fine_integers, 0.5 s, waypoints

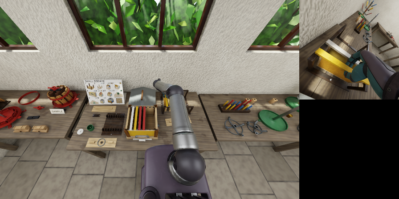R 710 -28 918, 0 0 -100, -1 -100 0, 18, tips 15 30 124, 23 63 125, 6 63 126, -10 41 66, -22 39 60. Base. Head 0 52. Camera 19 154 1760, 61 0 -79, 0 -100 0
70983,-2797,91780,-31388,88,-39,1824,1537,3014,12436,2342,6336,12529,633,6339,12577,-984,4051,6562,-2157,3937,5968,0,0,0,-3,9078

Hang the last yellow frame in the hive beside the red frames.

71012,-2752,92969,-31385,85,-35,30,1640,4716,11909,2245,5511,12299,538,5440,12220,-980,4048,6129,-2057,3937,5668,-1,10,0,0,9083
